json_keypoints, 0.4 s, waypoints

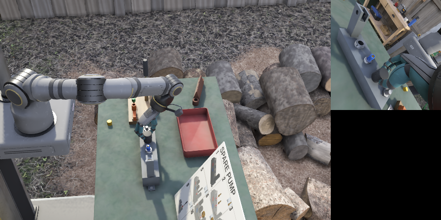R 455 -16 83, -1 0 -100, -93 -36 1, 22, tips 8 22 104, 21 58 105, 5 57 105. Base. Camera 453 -1074 1194, 5 73 -68, 100 -8 -1
{"arm": {"points": [456.5, -16.1, 202.8, 474.7, -8.3, 82.6, 435.1, -23.6, 83.0], "thumb": [7.7, 22.3, 103.6], "index": [21.0, 57.8, 105.3], "middle": [5.4, 56.9, 105.3]}, "base": [0.0, 0.0, 0.000]}

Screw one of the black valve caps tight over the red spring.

{"arm": {"points": [457.2, -16.6, 219.7, 477.8, -7.8, 99.6, 435.1, -24.3, 99.8], "thumb": [7.2, 19.9, 103.7], "index": [21.1, 59.2, 105.5], "middle": [5.2, 58.0, 105.3]}, "base": [0.0, -0.1, 0.000]}
